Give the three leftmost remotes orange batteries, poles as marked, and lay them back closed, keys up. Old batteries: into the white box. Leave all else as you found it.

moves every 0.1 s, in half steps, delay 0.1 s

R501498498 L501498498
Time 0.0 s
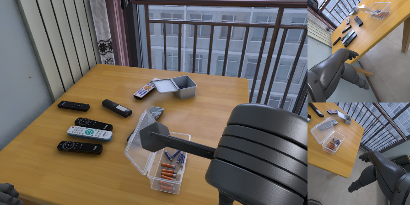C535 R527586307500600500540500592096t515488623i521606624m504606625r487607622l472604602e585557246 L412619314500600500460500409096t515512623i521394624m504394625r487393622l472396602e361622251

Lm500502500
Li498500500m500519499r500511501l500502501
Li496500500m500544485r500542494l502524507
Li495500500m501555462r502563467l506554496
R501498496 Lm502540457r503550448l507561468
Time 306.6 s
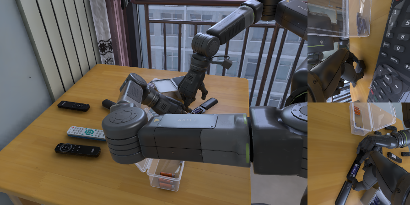C535 R534630429523596517420528448032t515514611i515579611m506544574r490540566l479539559e604554476 L518640417549575543434500575017t512475624i515430625m506455563r490457556l478459551e483586343

R499504498499546512500t502510495i502490497e510484501
R499504498501548513500t501509499i501490500
R501502498501548513500t501509500i501489500
R501502498503548513500t501507500i501495500
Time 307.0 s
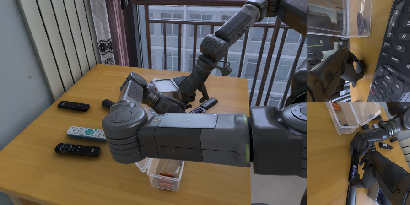C535 R533631429519598510406521473016t517524607i517567608m506544574r490540566l479539559e605552476 L518640417549576543434500575017t513475624i515430625m506455563r490457556l478459551e483586344

R500502500503548511500i500496500
R499504498505548512500i501497499
R499504496505548512500t500506496i502487494m500500498r500501498l500501498
R499504496507548512500t499500500i500499500m500500501r500500501l501500500e470506488
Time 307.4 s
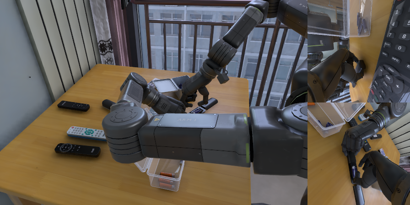C535 R533632428513599507401512510004t518532606i519559606m507544573r490540565l479539559e603553475 L518640417549576543434500575017t513475624i515430625m506455563r490457556l478459551e484586344

R499504498508548510500t500502499i500499500m500500501r500500501
R499504498508548508500t500499502i499506503l500500501
R499504496508548508500
R499504496511548507500
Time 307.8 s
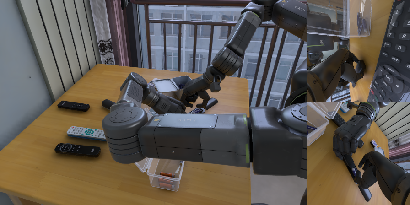C535 R532633428509599509410504543004t518533606i518560608m507544574r490540566l479539559e595555472 L518640417549576543434500575017t513475624i515430625m506455563r490457556l478459551e483586344

R499504496511548507500e447504467
R497502495511550505500 Lt506462483
R499502496511546505500
R501502496508530502500
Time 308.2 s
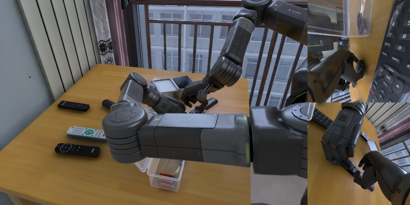C535 R532634427508599512427497568005t518532606i518561608m507544574r490540566l479539560e587556467 L518640417549576543434500575017t512475624i515430625m506455563r490457556l478459551e484585344

hold
hold
hold
hold
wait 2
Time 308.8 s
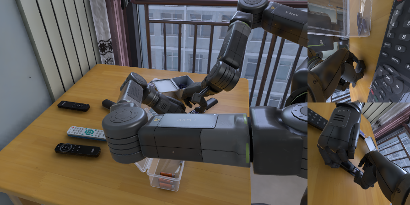C535 R532634427509599514433495574005t518532606i518561608m507544574r490540566l479539560e583557464 L518640417549576543434500575017t512474623i514430625m506455563r490457556l478459551e484586344

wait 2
R500514500
R500528500500502500500
R502530499
R502522501
R502512501
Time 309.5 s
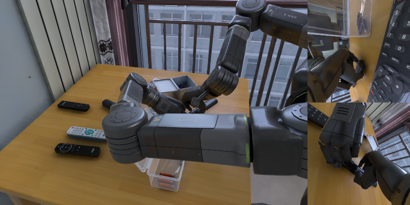C535 R532639427509599514434495575005t518532606i518561608m507544574r490540566l479539560e582561463 L518641417549576543434500575017t512474623i514430625m506455563r490457556l478459551e484586344

hold
hold
Ri500496500
hold
Ri501496500
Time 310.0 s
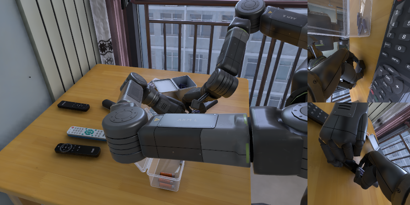C535 R532640428509599514434495575005t518532606i518561607m507544574r490540566l479539560e582562463 L518640417549576543434500575017t512474623i514430625m506455563r490457556l478459551e484586344

Ri501496501
Ri501496501
Ri500496501
Ri500495500
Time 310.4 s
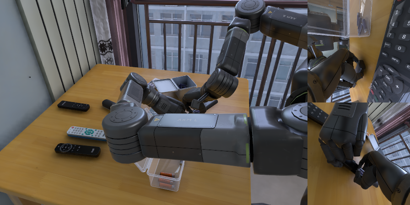C535 R532640428509599514434495575002t518532606i519555608m507544574r490540566l479539560e582562464 L518640417549576543434500575017t512474623i514430625m506455563r490457556l478459551e484586344

Rt500503499i500499499m500500499r500500499
Rt500505498i500498498m500500497r500500497l500500497
Rl501500497
Rt500504498i500496498m500500497r500500497
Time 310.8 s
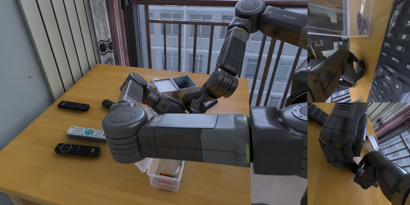C535 R532640427509599514434495575000t518534606i519555607m507544572r490540564l478539558e582562463 L518640417549576543434500575017t512474623i514430625m506455563r490457556l478459551e484586344

Rm500500497r500500497l501501498
Rm500500497l500500498
Rm500500497r500500497l500500498
Rm500500497l500500498
Rt500505498i501495498m500500497r500501498l500501498
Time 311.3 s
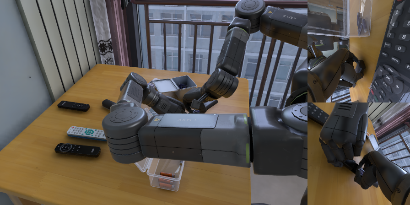C535 R532640427509599514434495575000t518534606i519555608m507544568r490540561l479540555e582562463 L518640417549576543434500575017t512474623i514430625m506455563r490457556l478459551e484586344

R502494499t501509496i502491496m500501498
R502486499t501512494i502489494m500501498r500501499l500501499
R502480501t501510494i502490494m500501498r500501498l500501498
R500476500t501507497i500493496m500500498
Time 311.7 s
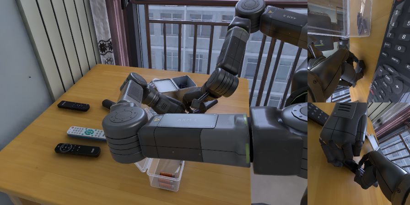C535 R532639427509599514434495575000t518534607i520554608m507545565r490541559l479541553e582561464 L518641417549576543434500575017t512474623i514430625m506455563r490457556l478459551e484586344

R499462502499500502500t501506497i500494496e510472503
R499444510499500504500r499501499e523460513
R495434540493498509500e555460534
R493436571488494515500r499501499e589470553
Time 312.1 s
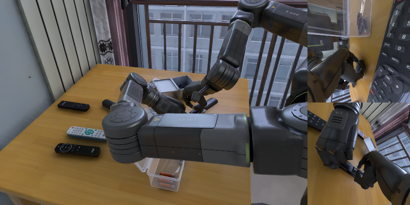C535 R531632428507599514434495575000t518534607i519554608m507545563r490542557l478541551e584556464 L518640417549576543434500575017t512474623i514430625m506455563r490457556l478459551e484585344

R490442590483494518500i501493496r500501499
R488450596482494522500i500494496
R487470600482494522500
R486492604481494524500e605528539
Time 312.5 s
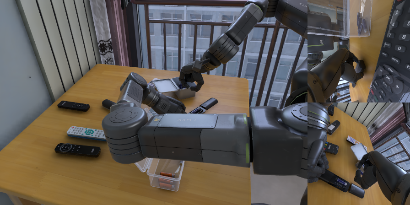C535 R529620444495600503432495573000t518534607i519554608m507545563r490543556l478541551e605552476 L518640417549576543434500575017t512474623i514430625m506455563r490457556l478459551e483586344

R485514608479492523500i501493496
R487524602479494523500t501508496i502492495
R492520566488496515500t501509496i502491495
R498508524t501510495i502490494
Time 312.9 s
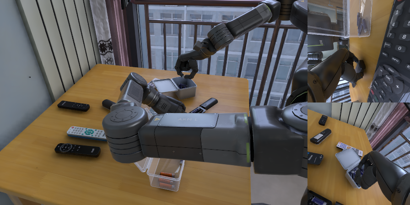C535 R525621465480597488429494570000t518534607i519555608m507545563r490543556l478541551e624559483 L518640417549576543434500575017t512474623i515430625m506455563r490457556l478459551e484585344

Rt501511494i502489493
Rt501508496i501492495m500501499
Rt500506497i501494496
hold
